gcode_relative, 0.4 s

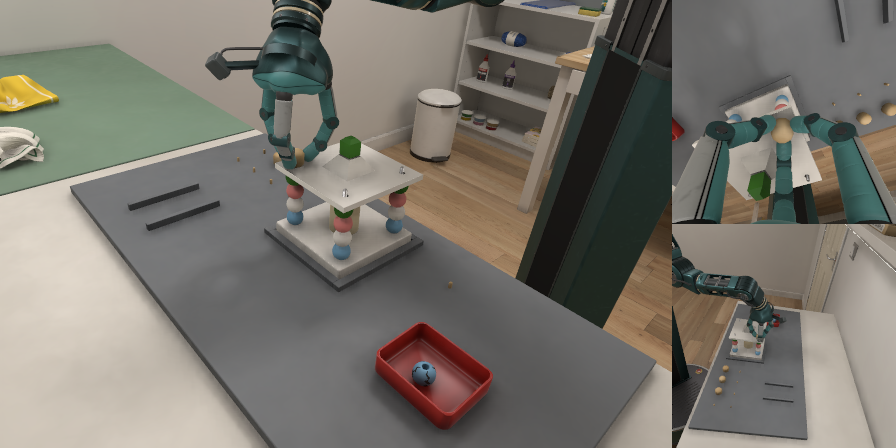R 478 251 151, 0 -1 -100, -19 -98 1, 20, tips 0 -19 152, 15 8 151, -16 9 151. Base. Camera 425 835 429, -1 -83 -56, -100 -2 5

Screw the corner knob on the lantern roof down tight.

G91 G1 X0.3 Y0.3 Z0.2 A0.4 B0.1 C-25.1 S20.9
M100 (thumb) 0.0 -15.0 6.4
M100 (index) 15.8 9.6 8.0
M100 (middle) -17.5 9.7 9.5
